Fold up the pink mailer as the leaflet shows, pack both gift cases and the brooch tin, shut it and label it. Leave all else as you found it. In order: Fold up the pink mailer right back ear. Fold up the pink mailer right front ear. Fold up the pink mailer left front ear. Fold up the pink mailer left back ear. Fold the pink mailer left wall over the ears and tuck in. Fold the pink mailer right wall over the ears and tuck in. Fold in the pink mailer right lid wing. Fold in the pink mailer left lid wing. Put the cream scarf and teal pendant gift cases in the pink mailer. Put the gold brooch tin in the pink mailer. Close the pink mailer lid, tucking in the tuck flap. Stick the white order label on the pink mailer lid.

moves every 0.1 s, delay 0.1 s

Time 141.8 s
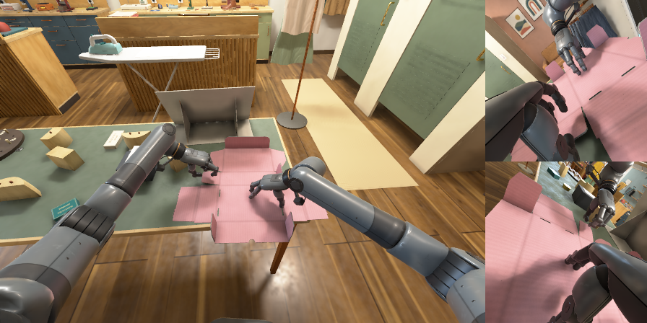C546 R524654352496600500409496542096t517490622i529606623m506607624r487540566e600600272 L465653379528596500404528500021t518478607i527425609m506456575r487460567e420598297 E503546

L508513501500500492500t500504501
L521503502
L525492502500500499500
Rm500499501 L523482502500500498500t500501500
L522479502499500497500
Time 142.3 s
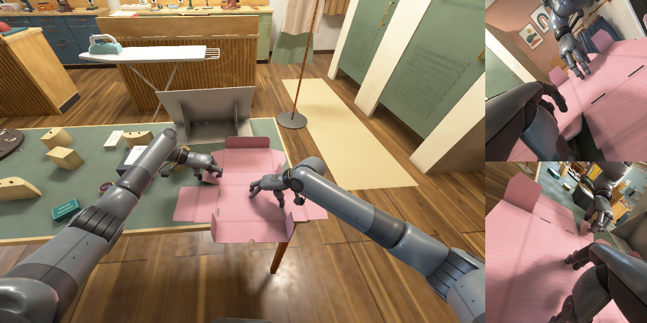C546 R524654352496600500409496542096t517490622i529606623m506607624r487540566e600600272 L475652378536593501407536500025t518482608i527425609m506456575r487460567e423600297 E503546

Rt501502500 L523481503499500496500
L528488503500500497500
L531495503500500498500
Rm500499502 L530505503500500498500
L529513503t499499500
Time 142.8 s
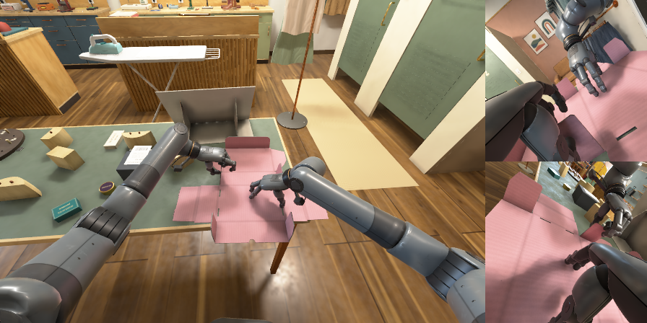C546 R524654352496600500409497542096t517490621i529606623m506608624r487540566e600600272 L490646379541591500409541500027t518484608i527425609m506456576r487460567e428601298 E503546

Rt502502501 L524523502m500501499
L518526502
L510519502
L503507502
L495491502499500502500e490499499
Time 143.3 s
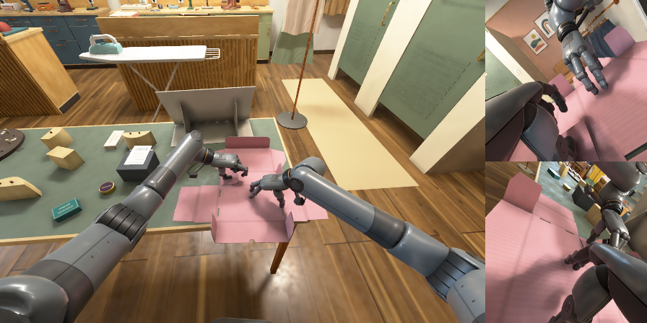C546 R524654352496600500409496542096t517489622i529606623m506607625r487540566e600600273 L498654379541591501409541500025t517482607i527425609m506456575r487460567e435601300 E503546

L489475502499500503500e480498497
L481468502500500503500t501500500
L475471501500500504500
Rt501502500 L471474501499500505500
L471478501499500505500
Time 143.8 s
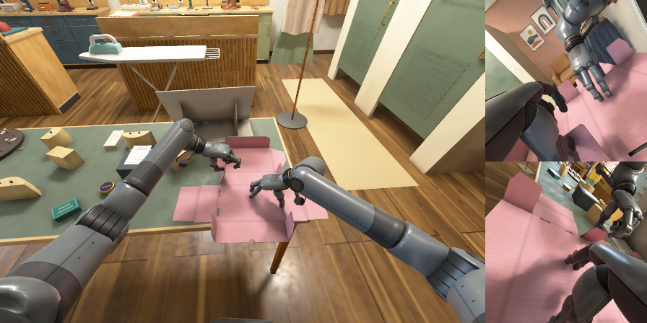C546 R524653352496600500409496542096t518490622i529606623m506607625r487540566e600600272 L487638378533594501406533500025t517482608i527425609m506456575r487460567e423599298 E503546

L480487502
hold
hold
hold
L500502502
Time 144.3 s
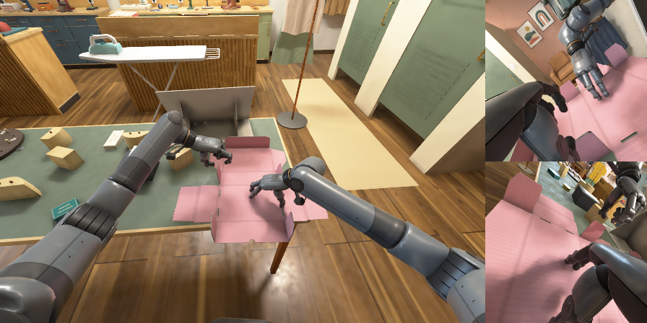C546 R524653352496600500409496542096t518490621i529606623m506607625r487540566e600600272 L482635378531595500405531499025t517482608i527425609m506456575r487460567e420597298 E503546

R501513499
Rm500498501
L499503503
hold
L500502503
Rt500502501m500498502
hold
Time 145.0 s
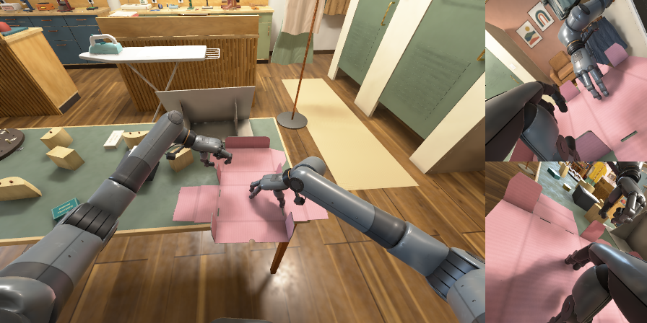C546 R524654352496600500409496542096t517489622i529606623m506607624r487540566e600600272 L482635379531595500405531500025t517482608i527425609m506456575r487460567e420597298 E503546

hold
L497502500500500501500
L485502487500500503500
L471503473500501505500
L463503467499501506500
L462505467499500506500
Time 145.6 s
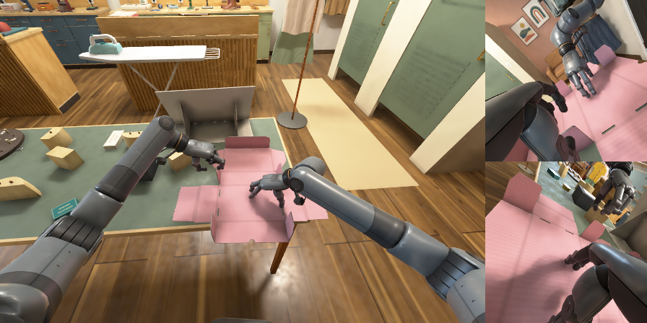C546 R524653352496600500409496542096t517489622i529606623m506607624r487540566e600600272 L471635369525597501403525500025t517482608i527425609m506456575r487460567e410600288 E503546

L463512471499500505500
L462520475499500505500
L463526478499501504500
L464529480499501504500
L467531483499500503500
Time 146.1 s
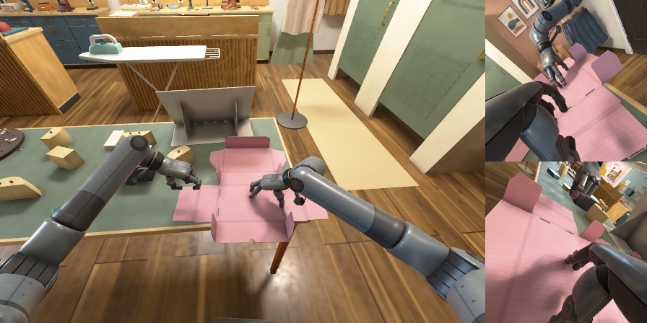C546 R524653352496600500409496542096t517490622i529606623m506607625r487540566e600600272 L452644355517598500402517501025t517482608i527425609m506456575r487460567e399602275 E503546

Rm500499502 L472532486499500503500
L484532492
L497529498
Rm500499501 L507518502
L513508502e502501501
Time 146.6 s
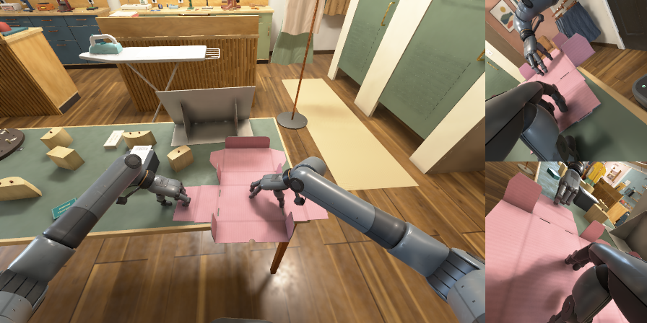C546 R524654352496600500409496542096t517490622i529606623m506607625r487540566e600600273 L443658350513599500401513500024t518482607i527425609m506456575r487460567e397604268 E503546

L516508502t499501501
L515508502
L511508502t499501502
L507508501
hold
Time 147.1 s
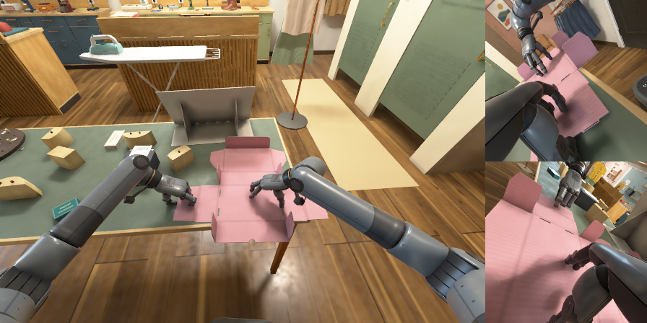C546 R524654352496600500410496542096t517490622i529606623m506607625r487540566e600600273 L448658350512599500401512501026t518483607i527425609m506456575r487460567e398604269 E503546

Rt501502500
R502513499
L505507501t499499501
L503503501
L500497501t499498501
R501513499 L500492502
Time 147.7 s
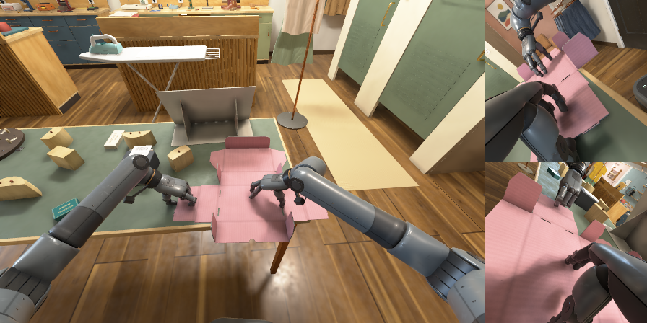C546 R524653352496600500409496542096t517490622i529606623m506608624r487540566e601600272 L448658349513599500401513501026t517484608i527425609m506456575r487460567e397604268 E503546

R501513499 L502487502
Rm500497502 L504486502
L506486503t500497499
R501513499 L508485503
L511485502t501496498
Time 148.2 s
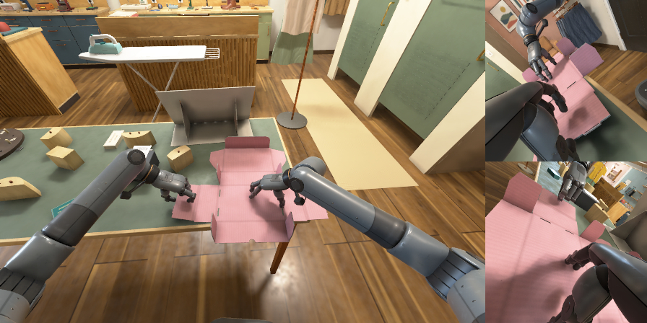C546 R524654352496600500409496542096t517490622i529606623m506607625r487540566e601600272 L449650349514599500401514500027t517484609i527425609m506456575r487460567e396602269 E503546

L515488502t501495498
R502513499m500498501 L518491502
L518493502
L514497502500500499500t501495499
L497506501500500498500
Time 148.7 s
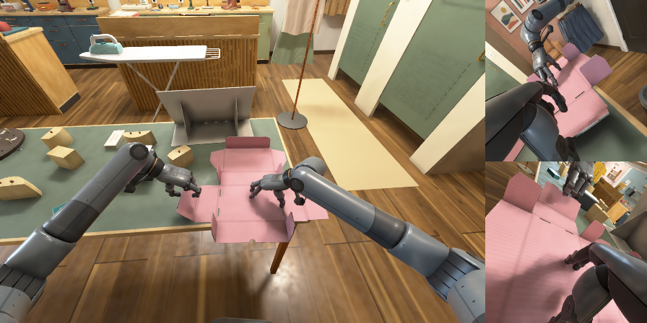C546 R524654352496600500409496542096t517490622i529606623m506607624r487540566e601600272 L455643350513599501401513500025t517483607i527425609m506456575r487460567e397602270 E503546

L481514501499500496500
L475517501499500491500
R502513499497500497500 L477518502500500487500t500502501
L483523502500500486500
R502513499 L493524502500500487500
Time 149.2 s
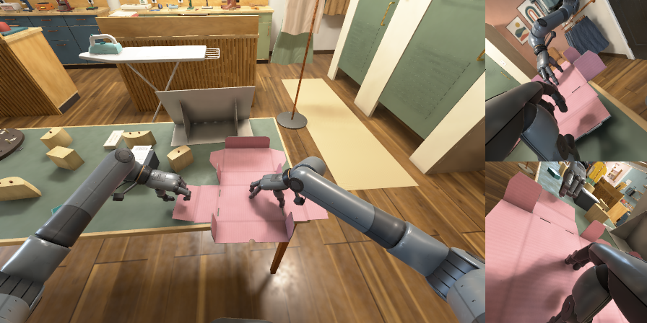C546 R524654352496600500409497542096t518490622i529606623m506607624r487540566e601600272 L445652349531595500405531500023t518481607i527425609m506456575r487460567e397604267 E503546

L512514502500500492500t500502500
Rm500498502 L526500502
L524483502500500503500
L519470502500500505500
L520466503499500509500
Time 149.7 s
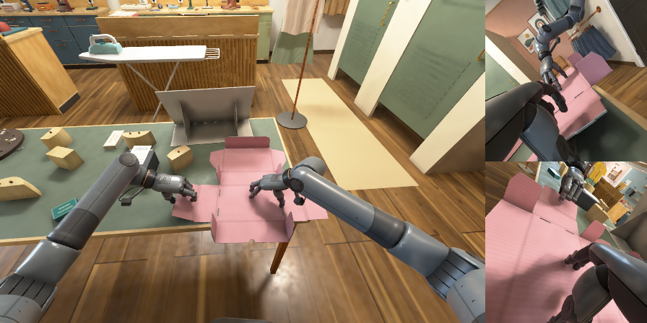C546 R524654352496600500409496542096t518490622i529606623m506607624r487540566e600600272 L454648349534594501406534500025t518483607i527425609m506456575r487460567e399606267 E503546

L525469503499500511500
L530474503499500511500
L533476503500500511500t499499500
Rt500502501 L535481503500500508500
L536485503500500504500
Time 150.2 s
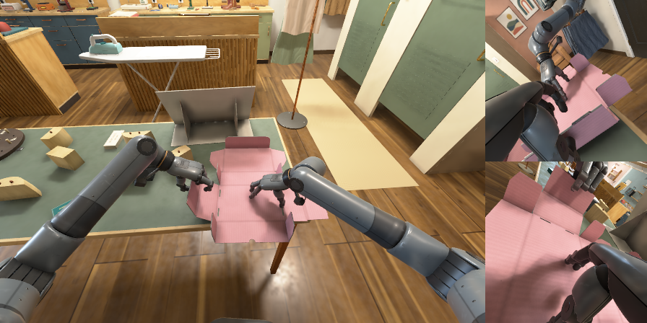C546 R524654352496600500409496542096t518490622i529606623m506607624r487540566e600600272 L470633349515599500401515500025t517483608i527425609m506456575r487460567e399602275 E503546

L538489503
L539494503
L539499503
L531500503
Rt499502500 L501490503
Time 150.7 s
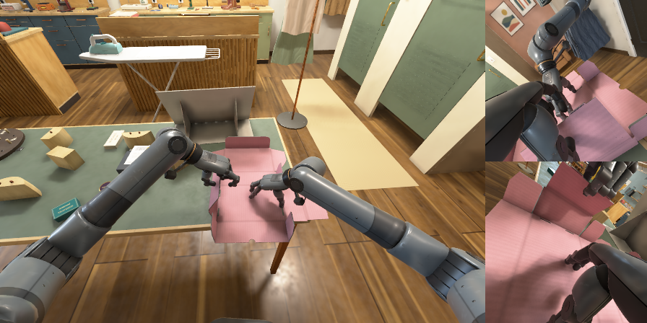C546 R524654352496600500409496542096t518490622i529606623m506607625r487540566e600600272 L489629349514599501401514501026t517483608i527425609m506456576r487460567e407603283 E503546

L470480502499500499500
L455477501499500495500t501499500
L453481501500500490500
L453487502500500486500
L453492502500500484500
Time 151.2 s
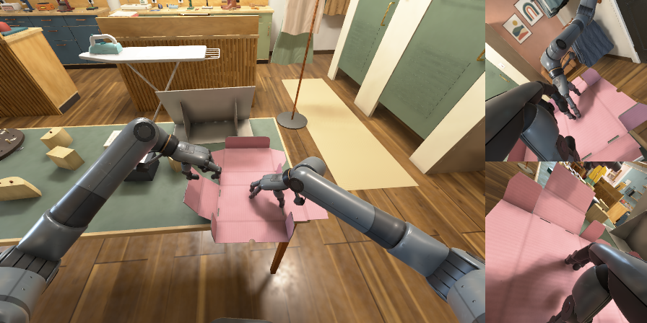C546 R524653352496600500409496542096t517490622i529606623m506607625r487540566e600600272 L469618349527596501404527500024t518482608i527425609m506456575r487460567e398600275 E503546

L453498502500500482500t500501500
L454504502499501482500
L454508502499501482500
L460509502500500484500
L477507502500500490500
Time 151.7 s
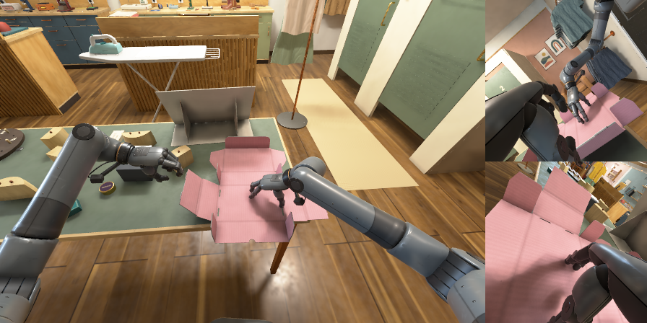C546 R524654352496600500409496542096t517490622i529606623m506607625r487540566e601600272 L446618349557582501418557500025t517482608i527425609m506456575r487460567e396604266 E503546

L493504502
hold
hold
hold
L500501503
hold
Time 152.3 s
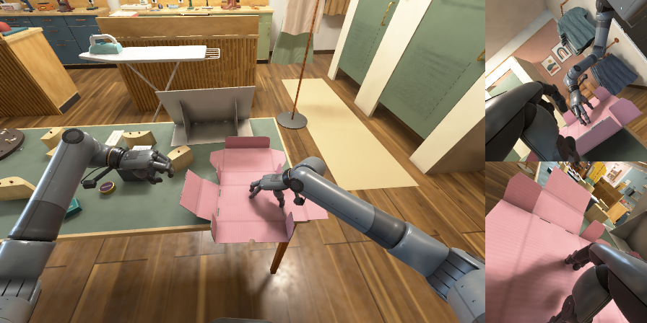C546 R524654352496600500409496542096t517490622i529606623m506607625r487540566e600600272 L444619349559581501419559501025t517483608i527425609m506456575r487460567e396604266 E503546

L501501504
Rt500502500 L501502503499500500500
hold
hold
L500501503
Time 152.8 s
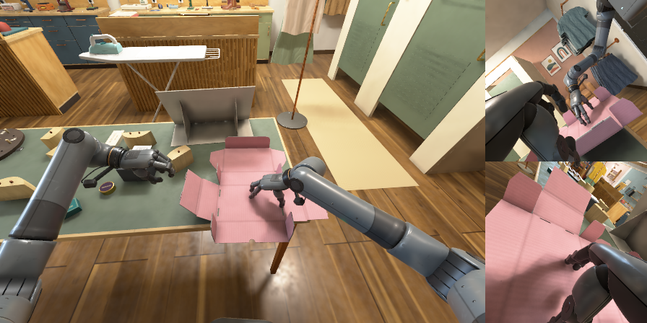C546 R524654352496600500409496542096t517490621i529606623m506607625r487540566e600600272 L444619349559581500419559500025t517483608i527425609m506456575r487460567e396604267 E503546

hold
Li500499501
Lt500503505i500494508m500499507r500500502
Rm500498501 Lt499512513i501483515m500489530r501502518
Lt499524514i502475513m500461546r499481544
Lt500525508i502480506m500441538r496449550
Lm500449517r495439532
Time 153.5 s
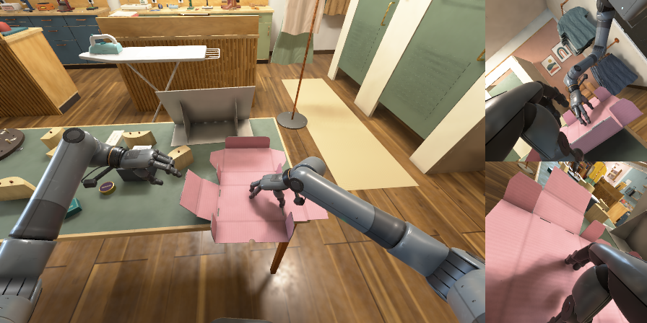C546 R524654352496600500409497542096t517490621i529606623m506607624r487540566e600600272 L444619349559581500419559500079t516505623i529398625m506421623r486442613e396604267 E503546

Li500496499m500477502
Lt500503499i500497499m500491499r498479499
Lr499490498
hold
R501507499t499514503i500496501m500494501 L505502503500499502500
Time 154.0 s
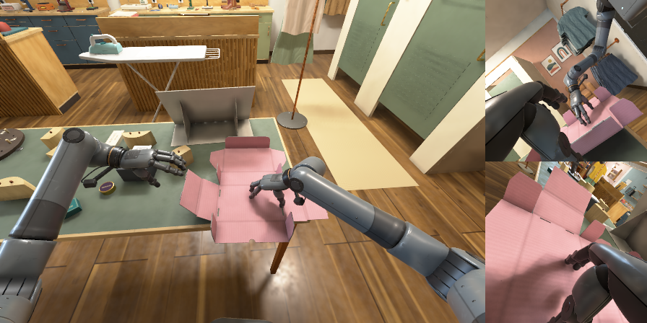C546 R524654352496600500409497542096t517490621i529606623m506607624r487540566e600600272 L444619349559581500419559500096t517513622i529394623m506393625r482394621e396604267 E503546

R501493499t499519502i499491501m500489500 L518501504499497507500
R501479499t500518502i499488501m500487501 L529499504498495511500
R501467500t500511500i499488500m500488500e507485508 L533497503499494512500
R502465497t500508500i499489500m500488500 L533497502500494512500
R503468492501498499500t500506500i499489500m500488500 L533497502499494512500
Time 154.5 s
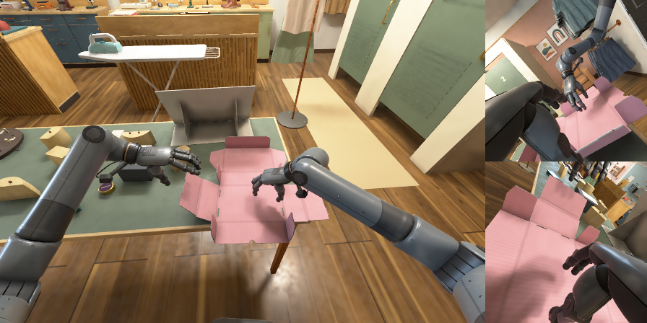C546 R524642350498600498409500542062t517511624i527589625m506591625r487540566e603595274 L458619350542590503410543492096t517513622i529394623m506393625r482394621e396603266 E503546

R505476487502495499500t500506500i499489500m500488500 L533499503499494512500
R508484482504493499500t500505500i499489500m500488500 L533502504499494512500
R510490476505491499500t500506499i500497499m500496499r500500499 L534506503498494511500
R512493474506490499500t500498500i500499500m500499500r500500501 L536511502498494510500
R512494473506489499500t500498500i500499500m500499500r500500501 L537515502498494509500
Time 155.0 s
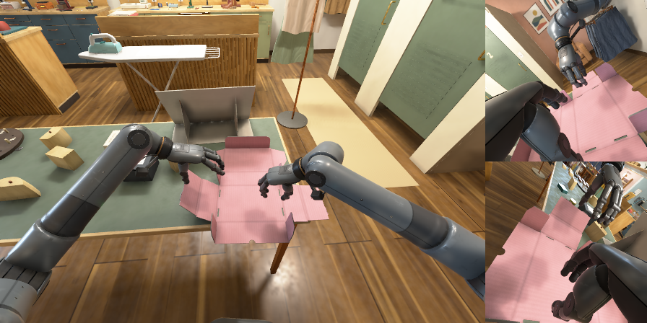C546 R529633340500600506404499529042t517519623i526577624m506578624r487540566e612590266 L476621351521598503404522481096t517513622i529394623m506393625r482394621e398601274 E503546

R512495473506489499500t501508499i499493500m500494499r500500499 L537518502497494508500
R512495473506490498500t500501500i500499500m500499500r500500499 L537519502497494507500
R512495473506490498500t500503500i500498500m500499500 L536520502497494507500
R512496473506490499500t500497501i500502500m500501501r500500501 L534521501497495507500
R511499475506490499500 L531525501497495507500
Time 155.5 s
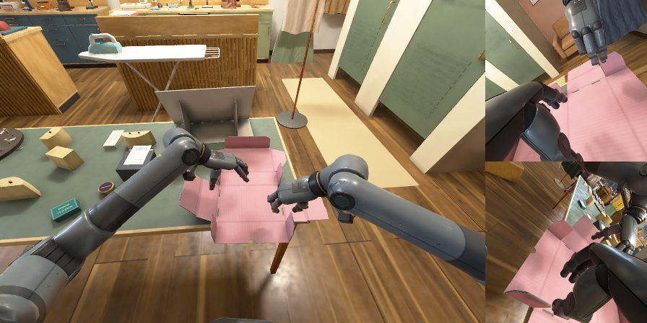C546 R535630325501598519400499510038t517520624i526574625m506575624r487540566e621582252 L495632352506600498405506469096t517513622i529394623m506393625r482394621e410604283 E503546

R509503479505491499500i500501500 L523530501498496506500
R507509485503494499500 L513535501
R504514491 L504537500
R501518495 L500535500
R500520498 L499530500
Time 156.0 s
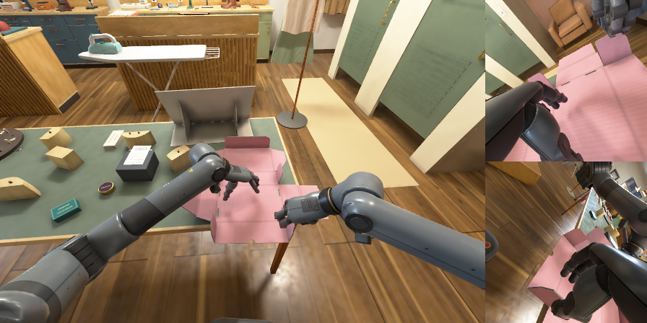C546 R538635318500597524400500501040t517518624i526575625m506575625r487540567e624579245 L502650352501600497406500466096t517513622i529394623m506393625r482394621e416608284 E503546

R500521500 L500524500
R500517500 L500518499
R501509500 L498515499
Lm500498501
hold
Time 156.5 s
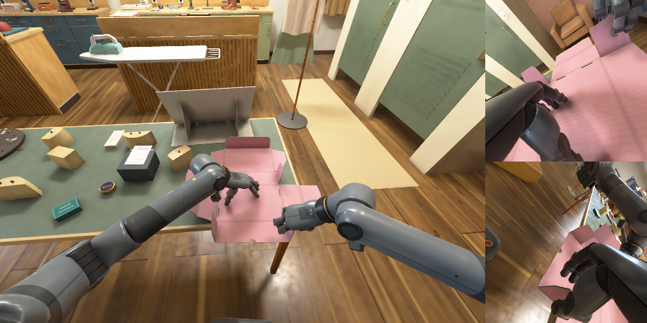C546 R539642318500597525400500501040t517519624i526575625m506575625r487540567e623583245 L502655353504600500406504466096t517513622i529394623m506394623r482394621e417609283 E503546

Rt500506500i500496500m500495500 Lm500497502
R500501502i500495500
Rt500506500i500495500m500495500 Lm500496502
Rt500506500i500495500m500495500 Lt501499500
Rt500505500i500495500m500495500
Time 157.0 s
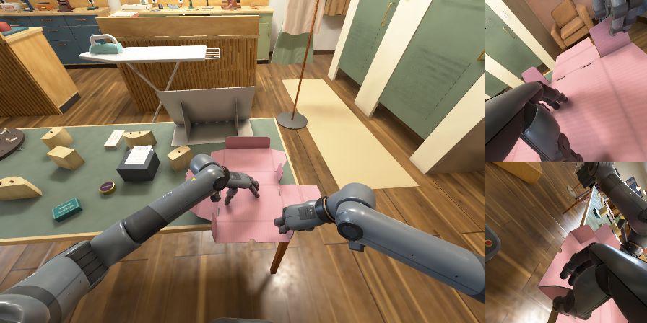C546 R539642318500597525400500501027t517526624i526569625m506569625r487540567e623583245 L502654353505600500406504466096t517513621i529394623m506395625r482394621e417609283 E503546

Rt500505500i500495500m500494500 Lm500495501
Rt500505500i500495500m500494500
Rt499505500i500495500m500494500 Lt501498501m500494501
Rt499506500i500495500m500494500 Lt501497501
Rt500506500i500495500m500494500 Lm500494500
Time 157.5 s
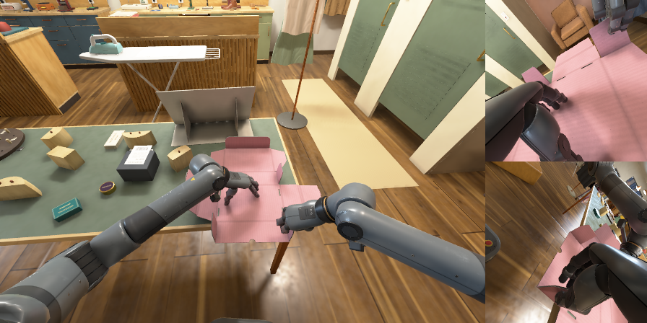C546 R539642318500597525400500501010t517534624i525561625m506559625r487540567e623583246 L502654353505600500406505466096t517513622i529394623m506394625r482394621e417609282 E503546

Rt500506500i499495500m500494500 Lt501497501
Rt500506500i499494500m500494500 Lt501496501m500494500
Ri499494500 Lm500493500
Rt501505498i500498499m500497498
Rt502516493i500495497m500493495r500500498 Lt501496500
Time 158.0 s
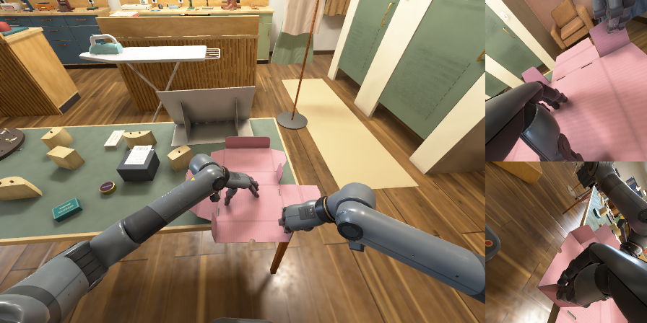C546 R539642318500597525400500501000t516538625i524554625m506554626r487540567e623583246 L502654353504600500406504466096t517512622i529394623m506394625r482394621e417609283 E503546

Rt503526488i499490495m500488493r500500497
Rt504529486i499487494m500486492r500500497 Lm500494499
Rt504528487m500485492r500500497 Lt501496501
Rr500500497
R501501504r500500497
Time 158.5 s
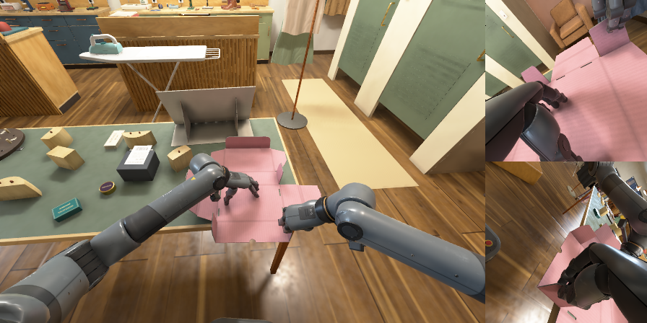C546 R539642318500597525400500501000t516541623i524554624m506554625r487540562e623583245 L502654353503600500406503466096t517511621i529394623m506392624r482394621e417609283 E503546

R502502505r500500497
Lm500496501
Rt505527487r500501497
Lm500497501
Lt500496501
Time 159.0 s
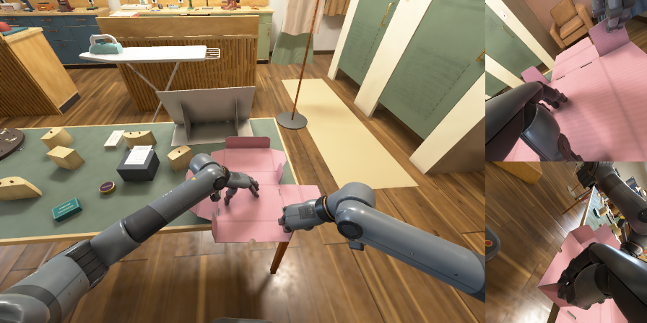C546 R539642319500597524400500501000t516541623i524554624m506554625r487541557e623583246 L502654353504600500406503466096t517511621i529394623m506392624r482394621e417609283 E503546

Rr500501499
L500516500m500497501
R501502504499500500500 L500519500
R501498511494500500500 Lm500497501
R501494519488500500500
R501493523485500500500
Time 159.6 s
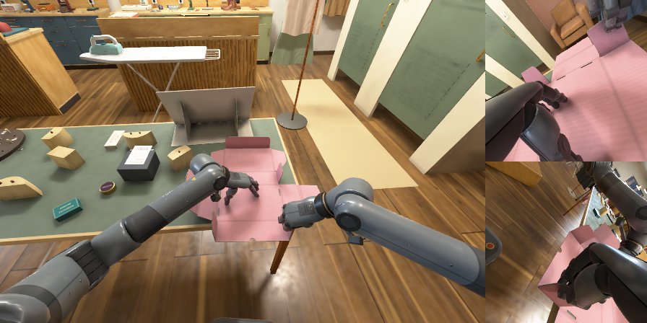C546 R539641322500599516400500500000t517541623i524554624m506554625r487542557e622583252 L502655354504600500406504466096t517511621i529394623m506392625r482394621e417609284 E503546

R501494525484500500500 Lm500498500
R501494526485501499500
R501497527485501499500
R501500528485500500500 L499519498
R500502529485500500500 L499519498
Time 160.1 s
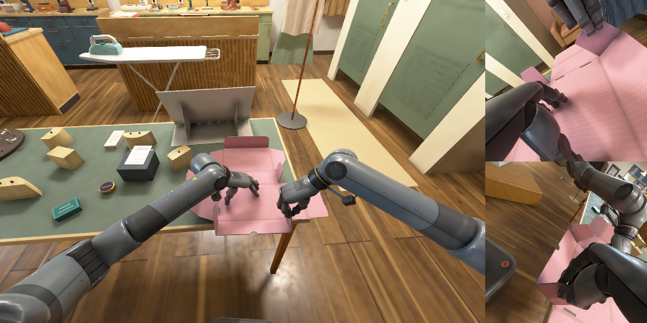C546 R539637331500599486400500500000t517541623i524554624m506555625r487542557e614586269 L502655354503600500406503465096t518511622i529394623m506391624r482394621e417609284 E503546

R500505528485501500500 Lm500500502
R501508527485501500500i499488495m500484490r500501500
R501512525486501500500 Lm500501502
R501514524486500499500 Lt499496501
R501517523486500499500
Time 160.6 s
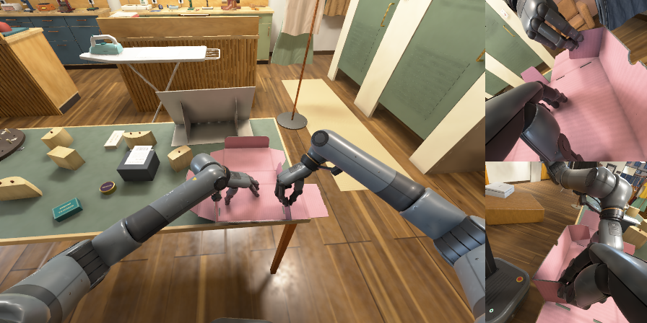C546 R539639342500591459400500500000t517541623i524554624m506555625r486543557e600587286 L502655354503600500406503465096t518511622i529394623m506391624r482394621e417609284 E503546

R501519521486501499500 Lm500502502
R501517516490501499500
R501513510494500500500
R502510506
Lm500502501
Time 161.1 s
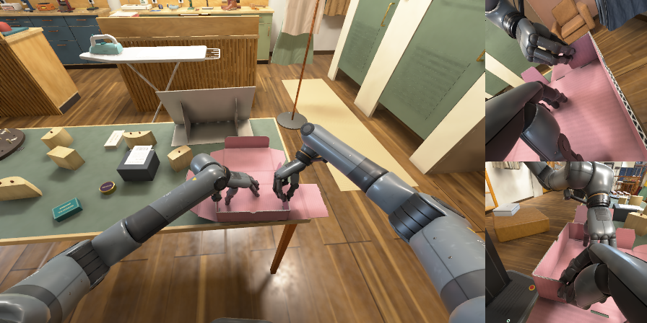C546 R539643347499583444400499500000t517541623i524554624m506555625r486543557e587587295 L503654354504600500406504465096t518511622i529394623m506392625r482394621e417609283 E503546

R501507503500500499500
R501506502
R501506502 Lm500503502
Rt503526488m500483489
Lt498496501
Lm500504502
L498511498496498502500
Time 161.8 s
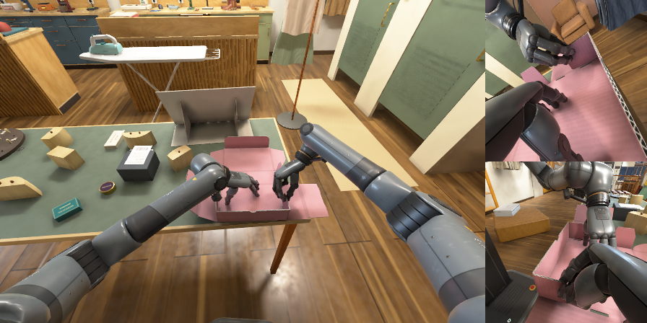C546 R539643347500583444400500500000t517541623i524554624m506555625r486543557e587587295 L503655354503600500406503465096t518512622i529394623m506392624r482394621e417609283 E503546

L498495499496491502500
L499480501496485503500t500497500m500505502
L501469501498483502500t501502500m500503501
L502471497498483502500t501505500m500499499
L502483495496484503500m500497499
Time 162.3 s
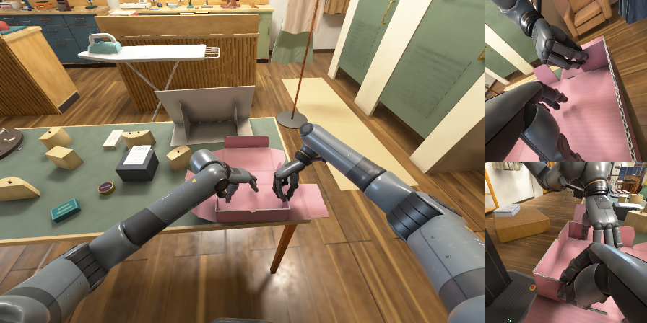C546 R539644346500582443400500500000t517541623i524554624m506555625r486543557e587587294 L502645352502600497417500445096t516510622i529394623m506396626r482394621e417610280 E503546

L502491494494484504500
L502495494494484505500m500499499
L503495493494484505500
L503495491494484505500
L503495491494485504500
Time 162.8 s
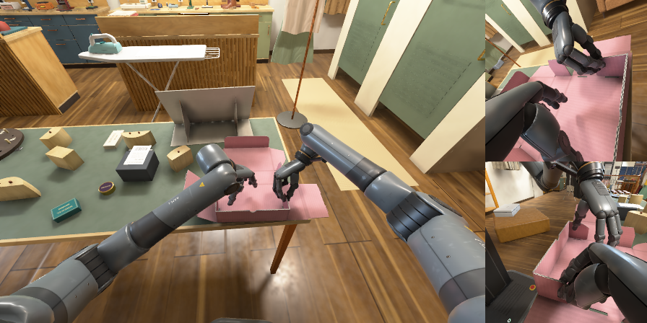C546 R539644346500583444400500500000t517541623i524554624m506555625r486543557e587587294 L503640348496599486438487423096t516512622i529394623m506393624r482394621e423612281 E503546

L503495492495485504500
L502495492495485505500
L502495492494484505500
Ri499489496m500482489 L503495492494484504500
L503497493494485504500
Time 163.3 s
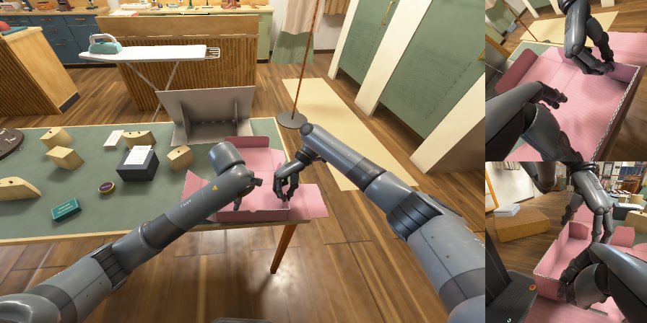C546 R539644347500583444400500500000t517541623i524554624m506555625r486543557e587587294 L504637343494596474465474410096t516512622i529394623m506393624r482394621e430614283 E503546

L502501490495486504500
L502509486496489503500
L501519486497494502500
L500528493499497501500
L500528501
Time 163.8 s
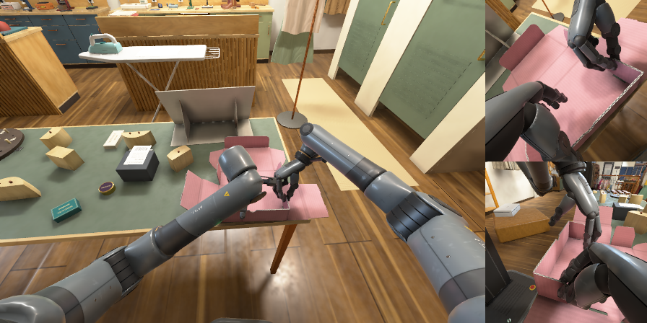C546 R539644347500583444400500500000t517541623i524554624m506555625r486543557e587587294 L505641336495594466485466407096t516513622i529394623m506393624r482394621e433617279 E503546

L500519508
L500511512
L500509513
L499511511
L498516507
